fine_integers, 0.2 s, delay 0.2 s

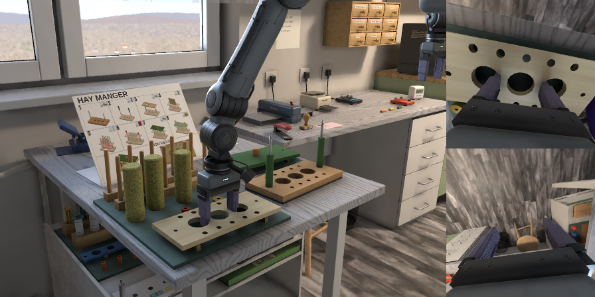R 254 -300 1043, 0 0 -100, 0 100 0, 94. L 197 685 785, 0 0 -100, -7 100 0, 73. Base. Camera -559 1207 1253, 78 -55 -30, -58 -82 0
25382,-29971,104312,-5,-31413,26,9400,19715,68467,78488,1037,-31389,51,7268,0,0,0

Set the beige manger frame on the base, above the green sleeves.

25406,-29873,104304,1,-31420,11,9400,20171,67356,86593,1049,-31391,22,6461,1,-4,-3
